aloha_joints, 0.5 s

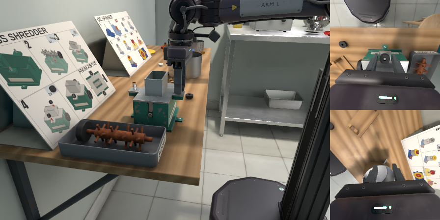R joints -5 2 -8 106 -6 -79 119, 493 -161 199, 37 6 -93, 90 -28 34, 42. L joints -13 0 -3 101 20 -89 -16, 380 229 112, -1 0 -100, -1 100 0, 40. Torso joints 947. Base. Camera 239 874 351, 25 -87 -43, -96 -28 1
[-0.223, 0.004, -0.058, 1.771, 0.344, -1.552, -0.278, 0.36, -0.093, 0.030, -0.140, 1.853, -0.097, -1.375, 2.084, 0.38, 0.947, 0.000, 0.000, 0.000]

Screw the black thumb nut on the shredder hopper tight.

[-0.153, 0.001, -0.155, 1.711, 0.921, -1.552, 0.278, 0.36, -0.093, 0.030, -0.139, 1.854, -0.097, -1.376, 2.084, 0.38, 0.946, 0.000, 0.000, 0.000]
